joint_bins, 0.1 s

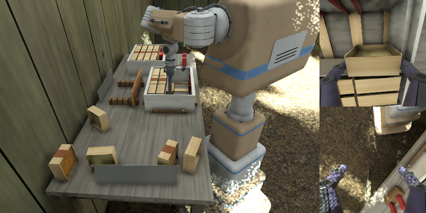R joints 107 47 -115 118 -73 4 78, 339 -314 236, 0 0 -100, 16 99 0, 111, tips 0 -64 146, 0 64 146. L joints 88 2 -125 75 -59 9 128, 393 134 109, -5 4 -100, -80 60 7, 103, tips 0 61 146, 0 -58 147. Torso joints 634. Base. Camera -463 729 728, 70 -42 -58, -54 -84 -4

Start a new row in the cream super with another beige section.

128 128 128 128 128 128 128 225 128 128 128 128 128 128 128 128 128 128 128 128 128 210 128 131 128 128 124 128 128 128 128 128
